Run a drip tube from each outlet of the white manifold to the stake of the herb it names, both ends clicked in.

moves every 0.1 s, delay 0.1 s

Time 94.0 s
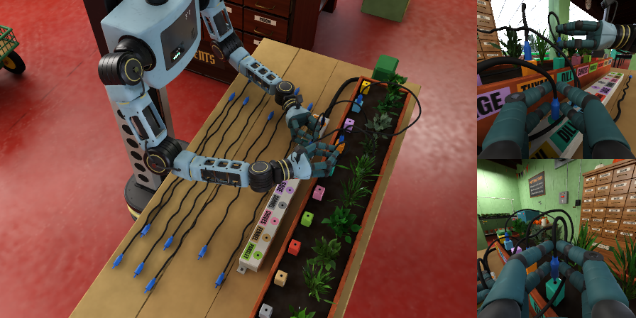C553 R567753440594500533533500406001t518489632i519506631m481509630r481485630e443762447 L558779476533500406406500467001t519505632i519488632m481484632r481513631e487771583

R500490500 Lt500483490i500525487m500524489r500477489
R500492500 Lt500475483i500537475m500536478r500466478
Lt500473481i500540471m500539474r500463474
hold
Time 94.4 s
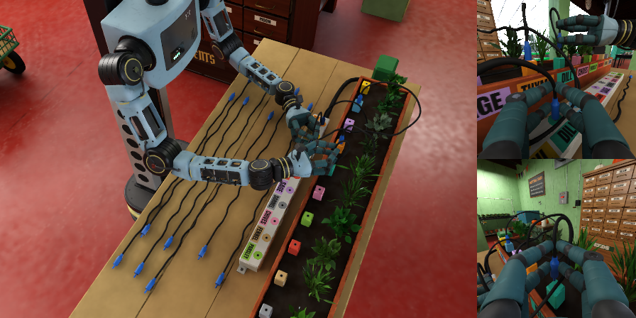C553 R567751440594500533533501406001t518489632i519506631m481508630r481485630e443762446 L558779476533500406406500467000t518502631i519490632m481486631r481510630e487771583

Lt501476483r500465475
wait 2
R500499500t500526485i500467476m500470480r500530482 L500498501t500479486i500534477m500534479r500469480
R500497500t500524487i500470480m500474484r500527486 L499495501t500481489i500530481m500530483r500472484
R500491501t500522489i500473483m500476486r500524488 L499489501500501501500t501483490i500528483m500528485r500475486
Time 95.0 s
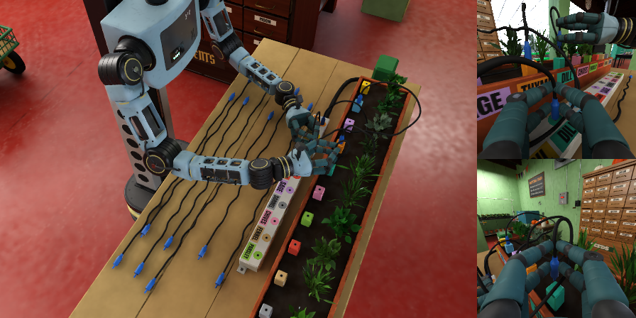C553 R567750440594500533533501406001t518489632i519506631m481508630r481485630e443762446 L558779476533500406406500467000t518502630i519491631m481486631r481510630e487771583

R499485501499500501500t500521490i500475485m500478488r500522490 L499480501501503501500t501484491i500526485m500526487r500477487
R498476502499500503500t500520491i500476486m500479489r500521491 L500471502503505501500t501485492i500525486m500524488r500478488
R496469502498501505500t500519491i500477487m500480490r500520491 L501463504505507501500t500486492i500524487m500523489r500479489
R495463499497502508500t500518491i500478487m500481490r500519491 L502455505508509502500t500486493i500523488r500480490
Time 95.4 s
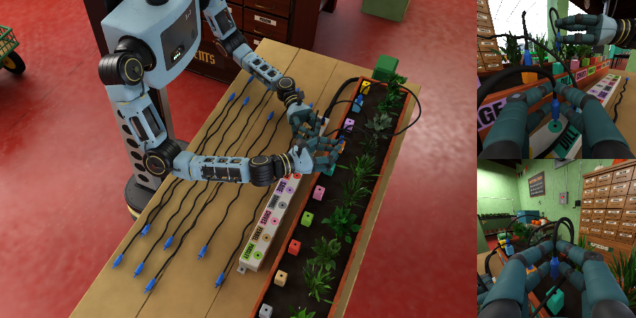C553 R567746440594502533533500406001t518489632i519507631m481509630r481485630e443760444 L558774476531502405405500469000t518502630i519490631m481486631r481510630e492770587

R494460496496502511500r500518492 L503450505512509503500t500487493i500522488m500522490
R494459493496503513500t500518492i500479488m500482491 L505447505515507504500m500521490r500481490
R494460490496503515500t500517492 L507446505517504504500i500522489
R495461488496504517500 L511446505518499505500
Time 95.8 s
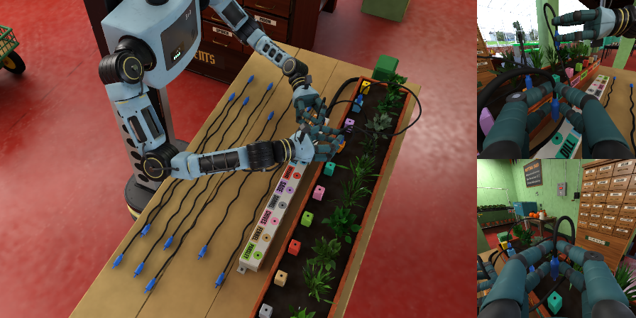C553 R566733439594514531531500405001t518489632i519507631m481509630r481485630e444754435 L559758477521514403402500479000t518502631i519490631m481486631r481510631e507761594

R497463487495505519500r500517492 L514445505519496505500i500521489
R498464485495505520500 L517444504519493506500m500521491r500482491
R499465485495505520500 L519443503519491506500
R499465485496505520500i500480489 L520443502519490506500
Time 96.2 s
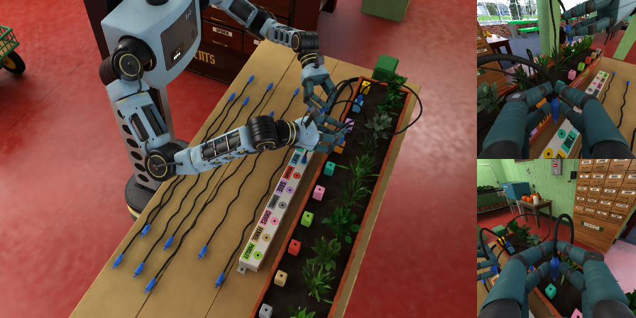C553 R565721435590535524526501403001t518489632i519507631m481509630r481485630e451743428 L564740479521537409403499477000t518502631i519490631m481486631r481510631e519752590

R499466485496506520500m500483491r500517493 L519444502519489506500
R499467487496505519500 L517447502518490505500e529445466
R498470489496505517500 L515453502516491504500e523446470
R498477492497503512500 L511464503512494503500t500488493
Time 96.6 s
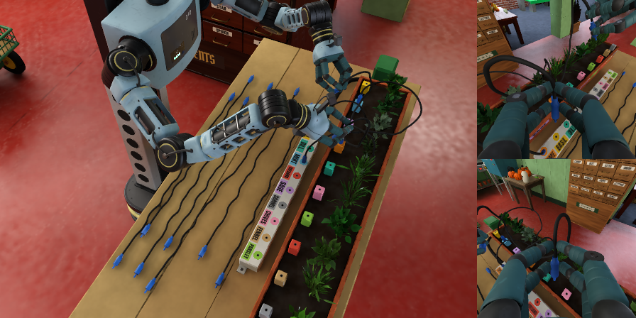C553 R565710429580557517520501402001t518489632i519507631m481509630r481485630e460726425 L571722479528557423406498465000t518502631i519490631m481486631r481510631e531736578

R498485495497502508500 L506476502508496502500
R499492498498501504500 L502487502
hold
hold
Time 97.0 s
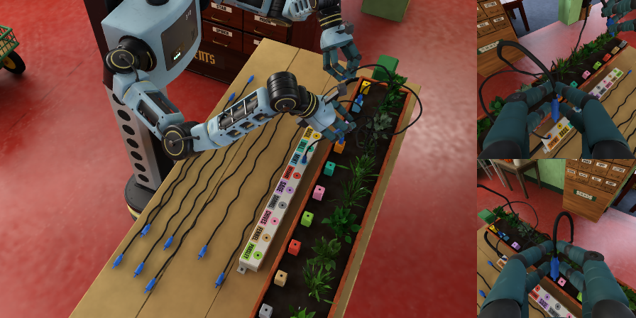C553 R564705426574567513517500401001t518489632i519507631m481509630r481485630e465717426 L574712480530567432409500459000t518502630i519490631m481486631r481510631e536724572

hold
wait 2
R501504503 L499504499
R504510505500499499500 L499511496
R510522510501498498500 L497523490500502500500
